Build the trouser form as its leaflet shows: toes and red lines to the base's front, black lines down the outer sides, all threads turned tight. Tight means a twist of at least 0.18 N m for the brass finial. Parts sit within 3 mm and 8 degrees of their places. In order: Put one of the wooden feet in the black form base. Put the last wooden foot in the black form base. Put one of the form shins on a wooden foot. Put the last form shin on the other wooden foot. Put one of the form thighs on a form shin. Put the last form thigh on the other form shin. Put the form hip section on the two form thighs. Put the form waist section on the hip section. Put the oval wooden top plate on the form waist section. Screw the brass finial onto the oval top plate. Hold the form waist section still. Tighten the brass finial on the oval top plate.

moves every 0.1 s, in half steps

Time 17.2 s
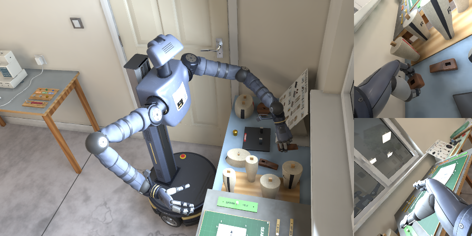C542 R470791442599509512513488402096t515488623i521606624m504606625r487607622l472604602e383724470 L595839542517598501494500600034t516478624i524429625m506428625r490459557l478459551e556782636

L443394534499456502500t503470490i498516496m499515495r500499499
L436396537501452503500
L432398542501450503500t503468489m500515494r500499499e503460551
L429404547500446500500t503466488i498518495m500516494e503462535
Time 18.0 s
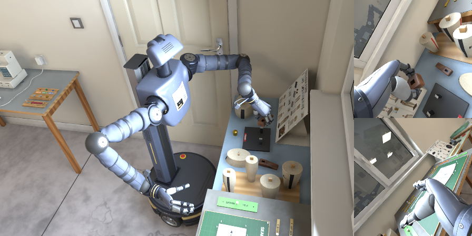C542 R470791442599509512513488402096t515488623i521606624m504606625r487607622l472604602e383724470 L572808560511599512423501564034t516478624i524429625m507429625r490457556l478458551e558770651

L499520511501432503500t502467488i498517495
L504528504502432501500t502468489i498517496e505516437
L507534504504432502500
L509536505502432501500
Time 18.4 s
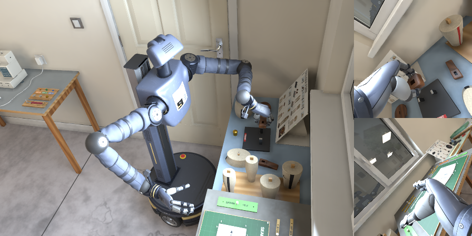C542 R470791442599509512513488402096t515488623i521606624m504606625r487607622l472604602e383724470 L572814562503599516402500519034t515478624i523429626m507429625r490457556l478458551e559773640

L508540506502432501500t503469490i499516496m499515495e499510444
L507540508502432501500t502470490e505486446
L507538508502432501500t502471491i498515496m499514495e506476449
L506540510502432501500t502472491e504478453
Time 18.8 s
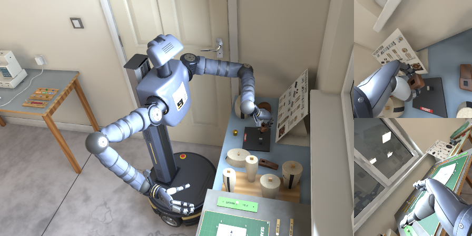C542 R470791442599509512513488402096t515488623i521606624m504606625r487607622l472604602e383724470 L574822564494599516405499469034t515478624i524429626m506429625r490457556l478458551e559773630

L505542512503432499500i498514496e501480453
L503544513500432500500e500482460
L502546514500432500500e498484463
L501552516500432500500t502471491i499515496e497492467
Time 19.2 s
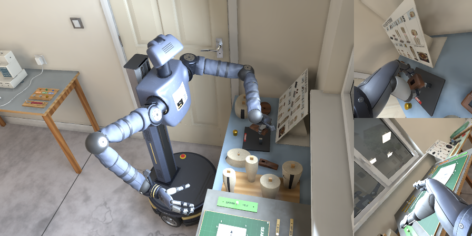C542 R470791442599509512513488402096t515488623i521606624m504606625r487607622l472604602e383724470 L574832566487598512432500427034t515478624i524429625m506429625r490457556l478458551e559769621

L500556518500434500500t503470490e497494471
L497560519500438500500e496498478
L496556521500446500500e496504482
L496546516500460500500e496508487
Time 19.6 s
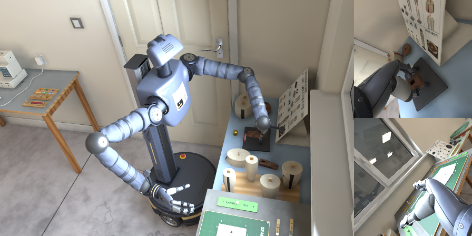C542 R470791442599509512513488402096t515488623i521606624m504606625r487607622l472604602e383724470 L573845570484599506468500405034t515478624i524429625m506429625r490457556l478458551e558769616

L496532512500474500500e496506494
L497516505500488500500e498502499
hold
hold
hold
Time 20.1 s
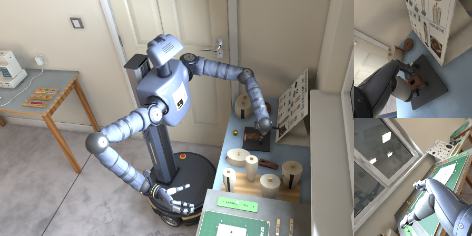C542 R470791442599509512513488402096t515488623i521606624m504606625r487607622l472604602e383724470 L573848571483599504476500403034t515478624i524429625m506429625r490457556l478458551e557770615

hold
L500500500501500503500
L500502500501498503500
L500504500501498503500
L499506502
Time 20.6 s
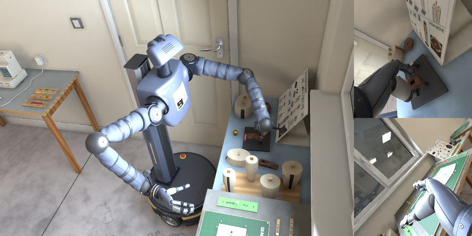C542 R470791442599509512513488402096t515488623i521606624m504606625r487607622l472604602e383724470 L573848571482598505477500403034t515478624i524429625m506429625r490457556l478458551e557771615

L499506502502500501500
L502508501502500501500
L500508500
L500510500
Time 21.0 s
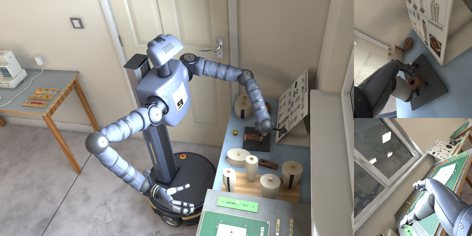C542 R470791442599509512513488402096t515488623i521606624m504606625r487607622l472604602e383724470 L573850571481598506477501403034t515478624i524429625m506429625r490457556l478458551e557772614

L500508500
hold
hold
hold
L499508502
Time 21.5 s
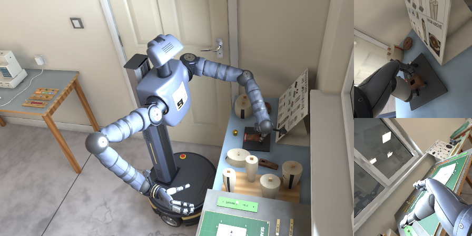C542 R470791442599509512513488402096t515488623i521606624m504606625r487607622l472604602e383724470 L573851571481598506477501403034t515478624i524429625m506429625r490457556l478458551e556772614

L499518502
L500528500
L502534501
L502536501
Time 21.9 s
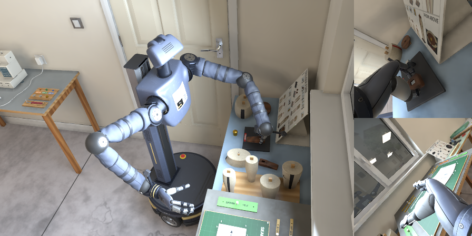C542 R470791442599509512513488402096t515488623i521606624m504606625r487607622l472604602e383724470 L573856571481598506477501403034t515478624i524429625m506429625r490457556l478458551e555775612

L500532500
L500522500
L499516502t502478494i499511497m499511496
Lt500492499i500504499m500504499
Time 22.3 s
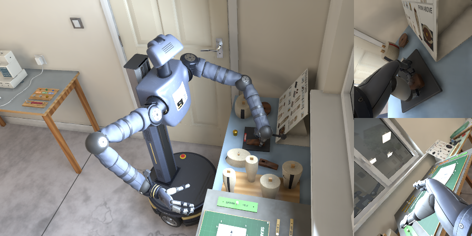C542 R470791442599509512513488402096t515488623i521606624m504606625r487607622l472604602e383724470 L573862571481598506477501403034t515478624i524429625m506429625r490457556l478458551e554779611

L500500500t500501500i500499500m500499500
R500500500 Lt500502500i500498500m500498500
Lt500502500i500497500m500497500
Lt500503500i500496500m500496500
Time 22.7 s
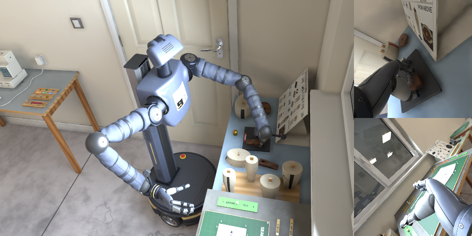C542 R470791442599509512513488402096t515488623i521606624m504606625r487607622l472604602e383724470 L573862571481598506477501403040t515481625i524426625m506426625r490457556l478458551e554779611

L500498500t500509500i500491500m500491500r500500503l500500503
Lt500507500i499494500m500494500r500501504l500501503
Lr500502507l501502506
Lr500501504l500501503
